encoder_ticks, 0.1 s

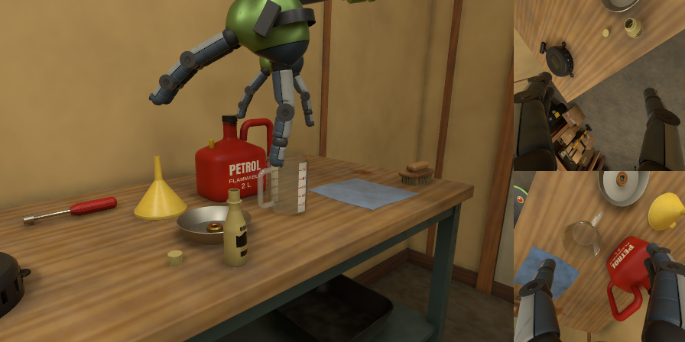R joints -7 52 29 8 -114 10, 686 -128 209, 11 4 -99, 99 -4 11, 126, tips 0 -75 146, 12 74 147, -12 74 147. L joints 0 36 61 0 -109 0, 727 221 227, 48 0 -88, -88 0 -48, 126, tips 0 75 145, 12 -74 147, -12 -74 147. Torso joints 829. Camera 643 608 266, 11 -97 -23, -99 -11 -1
1967,2640,2381,2138,752,2159,126,0,-75,146,12,74,147,-12,74,147,2048,2462,2745,2048,809,2049,126,0,75,145,12,-74,147,-12,-74,147,829

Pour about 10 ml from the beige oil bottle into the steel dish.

1965,2560,2522,2172,770,2180,126,0,-75,146,12,74,147,-12,74,147,2048,2462,2745,2048,809,2049,126,0,75,145,12,-74,147,-12,-74,147,829
